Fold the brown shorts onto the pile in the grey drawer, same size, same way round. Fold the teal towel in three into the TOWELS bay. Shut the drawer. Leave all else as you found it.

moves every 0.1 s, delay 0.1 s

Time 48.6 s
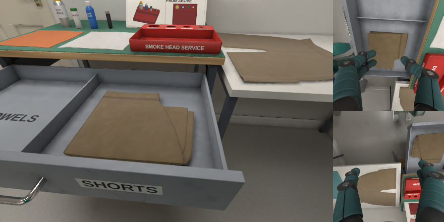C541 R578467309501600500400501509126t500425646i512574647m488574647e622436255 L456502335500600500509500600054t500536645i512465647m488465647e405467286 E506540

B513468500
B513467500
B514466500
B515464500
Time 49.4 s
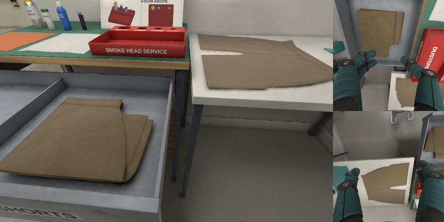C541 R578467309500600500400500509126t500425646i512574647m488574647e623436255 L456502335500600500509500600054t500536645i512465647m488465647e406467286 E506540

L500500500 B517461500
B517460500
B517460500
B516461500
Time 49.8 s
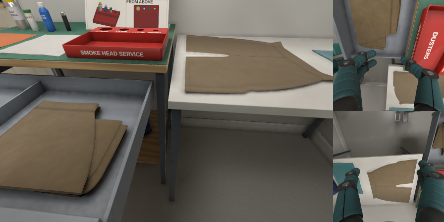C541 R578467309501600500400500509126t500425646i512574647m488574647e621436254 L456502335500600500509500600054t500536645i512465647m488465647e404467286 E506540

B516461500
B516461500
B516462500
B516463500
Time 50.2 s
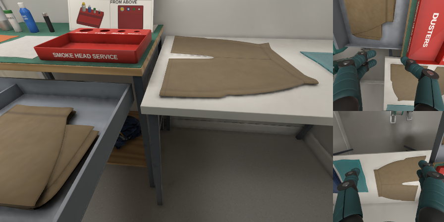C541 R578467309501600500400500509126t500425646i512574647m488574647e621436254 L456502335500600500509500600054t500536645i512465647m488465647e404467286 E506540

B515464500
B515465500
B514466500
B514467500
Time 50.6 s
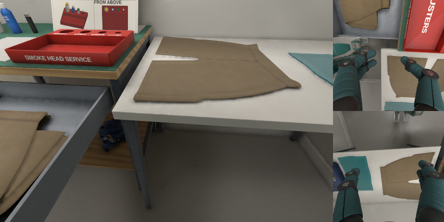C541 R578467309500600500400500509126t500425646i512574647m488574647e623436255 L456502335500600500509500600054t500536645i512465647m488465647e406467286 E506540

B513469500
B512471500
B512472500
B511474500
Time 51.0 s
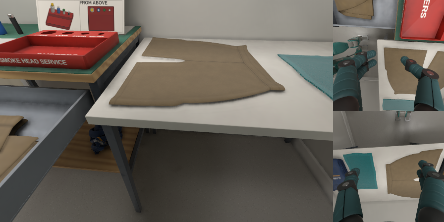C541 R578467309500600500400500509126t500425646i512574647m488574647e620436254 L456502335500600500509500600054t500536645i512465647m488465647e404467286 E506540

B510476500
B509478500
B508481500
B507483500
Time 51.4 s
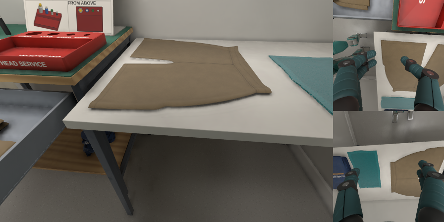C541 R578467309500600500400500509126t500425646i512574647m488574647e621436254 L456502335500600500509500600054t500536645i512465647m488465647e405467286 E506540

B506486500
B505488500
B504490500
B503493500
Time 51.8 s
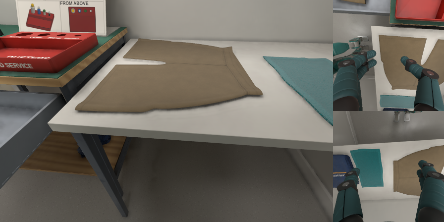C541 R578467309500600500400500509126t500425646i512574647m488574647e621436254 L456502335500600500509500600054t500536645i512465647m488465647e404467286 E506540

B502496500
hold
hold
hold
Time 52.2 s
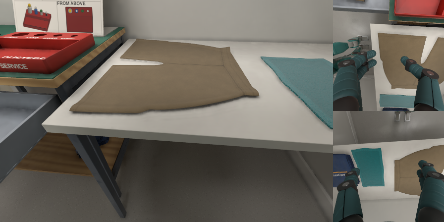C541 R578467309500600500400500509126t500425646i512574647m488574647e621436254 L456502335500600500509500600054t500536645i512465647m488465647e404467286 E506540

hold
hold
R499506502500497500500t500506500i500494500m500494500e500498499 L500503499
R497512505500493500500t500512500i500488500m500488500e499498499 L499507498e496498498
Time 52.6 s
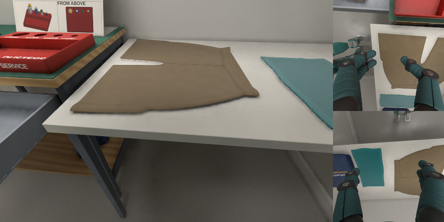C541 R578468310500600500400500507126t500427646i512572647m488572647e621436254 L456502334500600500509500600054t500536645i512465647m488465647e404468286 E506540

R496518508500490500500t500511500i500489500m500489500e499503503 L499511497e494495496
R495523510500487500500t500509499i500490499m500490499e499508506 L499513497e493493496
R495527510500485500500t500507500i500489500m500489500 L500515497e493495496
R495528511500485500500t500506500i500489500m500489500 L499515496e494500497
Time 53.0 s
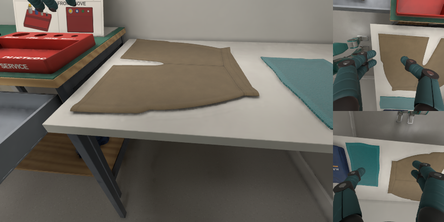C541 R576478314501600500401501488100t500440646i512557647m488557647e620439256 L456508333500600500509500600054t500536645i512465647m488465647e401466284 E506540

R495525511501485500500t500506500i500488500m500488500 L499514496
R495526510500485500500t500507500i500489500m500489500 L499516496
R495525510500486501500t500507500i500489500m500489500 L499515497
R495526511500486501500t500508500i500489500m500489500 L499515497
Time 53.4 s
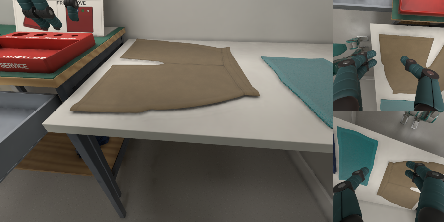C541 R574487318501600500405500469081t500447646i512545647m488545647e619443259 L455513332500600500509500600054t500536645i512465647m488465647e399467283 E506540

R495526511500485500500t500509500i500495500m500495500 L499515496
R495526511501485500500t500509500i500495500m500495500 L499514496
R495526510501486500500t500509500 L498514496
R495527510500486500500t500500499i500497500m500497500 L499515496
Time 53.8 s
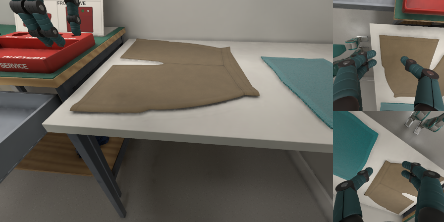C541 R572500323500600500416500446061t500458646i512536647m488536647e617450264 L455521330500600500509500600054t500536645i512465647m488465647e397471281 E506540

R494526511500485500500t500508499i500491499m500491499 L500515497
R495526511501485500500t500502500i500498500m500498500 L499515497
R495526511501486500500t500511499i500494499m500494499 L499515496
R495526510500486500500t500501500i500504500m500504500 L499515496
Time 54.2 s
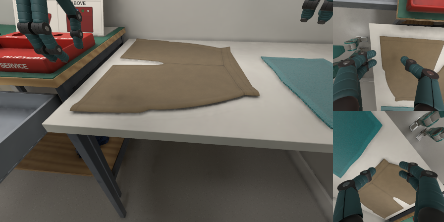C541 R569511327500600500428500431052t500463645i512532647m488532647e615455267 L454526329500600500509500600054t500536645i512465647m488465647e397473281 E506540

R495525511500485500500 L499515496
R495527510500485500500 L499515496
R495527511501486500500 L499515496
R495526511501486500500 L499514496
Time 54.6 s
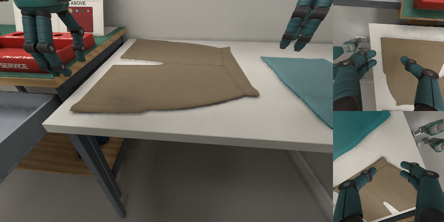C541 R567524333500600500448500415054t500464645i512535646m488535646e610462271 L454534327500600500509500600054t500536645i512465647m488465647e395477279 E506540

R494525511500485501500 L499515496
R494526510500485500500 L499515497
R495527510501486500500 L499515497
R496526511501486500500 L499515496
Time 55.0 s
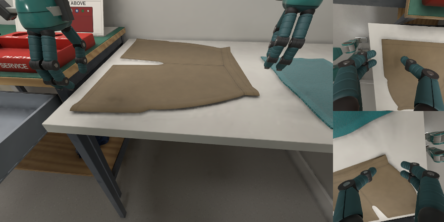C541 R564535337500600500468500405054t500464645i512535646m488535646e605469274 L454541325500600500509500600054t500536645i512465647m488465647e395480278 E506540

R495526511500485500500 L499515496
R494525511500486500500 L499514497
R495521509501488500500 L499512497
R498515505501492500500 L499508498
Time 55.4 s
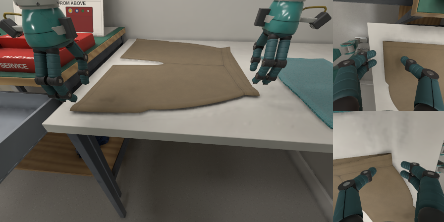C541 R562546342500600500488500401054t500464645i512535646m488535646e598475277 L453547324500600500509500600054t500536645i512465647m488465647e394483277 E506540

R499507503501496500500 L500504499
hold
R500500500500500500500 L500500500
hold
L500501500
R500506499 L500506500500499500500
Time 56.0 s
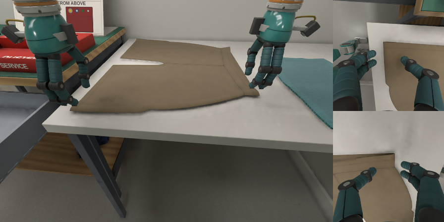C541 R562548342500600500492500400054t500464645i512535646m488535646e597476278 L453548323500600500509500600054t500536645i512465647m488465647e394484277 E506540

R500513499 L500513500
R500516499 L500516500
R500514499 L499515500
R500509499 L499509500
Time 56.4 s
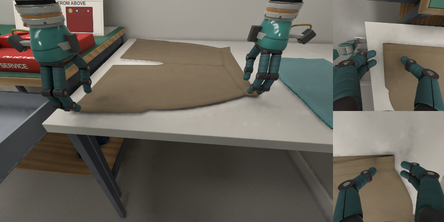C541 R562553342500600500492500400054t500464645i512535646m488535646e597479277 L453553323500600500508500600054t500536645i512465647m488465647e395487276 E506540

hold
R500500500
hold
hold
R500501500 L500501500
